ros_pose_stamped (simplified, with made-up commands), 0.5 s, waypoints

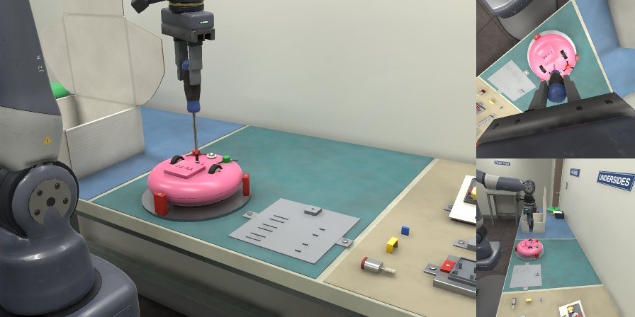R 421 -5 249, 0 6 -100, 28 96 6, 33. Base. Camera -317 -677 464, 74 57 -36, 59 -80 -5
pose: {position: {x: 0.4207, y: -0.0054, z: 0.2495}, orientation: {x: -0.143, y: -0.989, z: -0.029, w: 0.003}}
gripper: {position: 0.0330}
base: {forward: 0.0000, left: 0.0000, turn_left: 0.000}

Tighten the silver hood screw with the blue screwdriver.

pose: {position: {x: 0.4212, y: -0.0035, z: 0.2437}, orientation: {x: -0.409, y: -0.912, z: -0.027, w: -0.001}}
gripper: {position: 0.0237}
